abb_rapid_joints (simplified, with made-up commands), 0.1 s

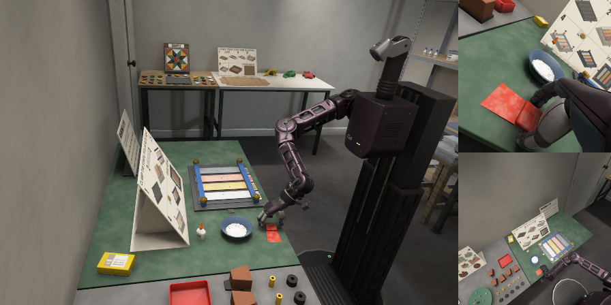R joints 71 -2 -110 84 34 -77 112, 470 134 13, 0 7 -100, 99 -11 0, 51, tips 13 7 105, 20 71 106, 5 70 105, -9 34 55, -18 33 50. Torso joints 687. Base. Camera 848 950 765, -21 -86 -46, -98 20 7
MoveAbsJ [70.9,-2.2,-110.0,84.4,33.6,-76.7,111.9], v10, fine, tool0;
g_MoveTo 50.7;
Set_thumb [12.8,7.2,104.7];
Set_index [19.7,70.8,105.6];
Set_middle [5.2,70.2,105.1];
Set_ring [-8.6,34.0,55.1];
Set_little [-17.6,33.1,50.1];
Set_torso [686.5];
Set_base [0.0,0.0,0.0];

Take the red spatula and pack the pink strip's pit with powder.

g_MoveTo 43.9;
Set_thumb [12.8,11.2,104.7];
Set_index [19.7,66.8,105.5];
Set_middle [5.2,65.2,105.1];
Set_ring [-9.1,34.0,55.3];
Set_little [-18.1,33.1,50.5];
Set_base [0.1,0.0,0.0];
